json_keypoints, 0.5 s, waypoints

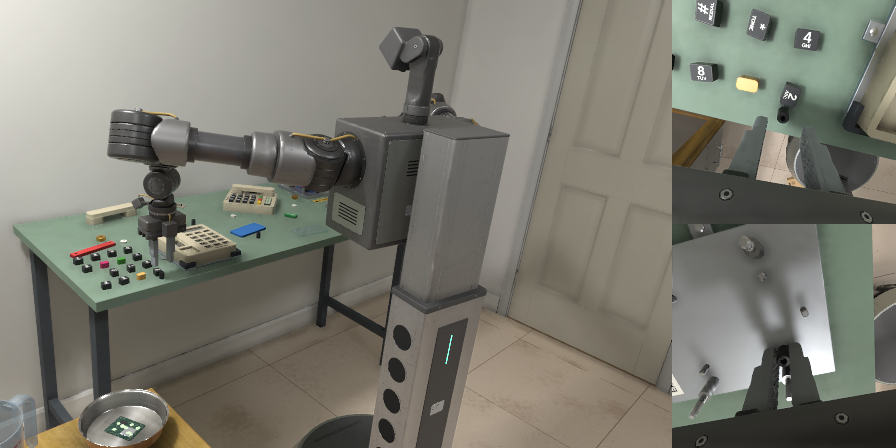R 579 -320 32, -1 0 -100, -99 -14 1, 12. L 396 488 55, 0 0 -100, 18 -98 0, 33. Base. Camera -901 975 692, 73 -59 -35, -59 -80 10
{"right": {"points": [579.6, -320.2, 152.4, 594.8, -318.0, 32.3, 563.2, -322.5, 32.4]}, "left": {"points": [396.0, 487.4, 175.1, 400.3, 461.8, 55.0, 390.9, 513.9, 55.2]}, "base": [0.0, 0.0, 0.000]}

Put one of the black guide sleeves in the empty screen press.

{"right": {"points": [579.7, -320.1, 149.8, 600.5, -317.2, 29.7, 558.0, -323.2, 29.8]}, "left": {"points": [396.7, 488.1, 162.7, 401.1, 462.5, 42.6, 391.7, 514.6, 42.8]}}
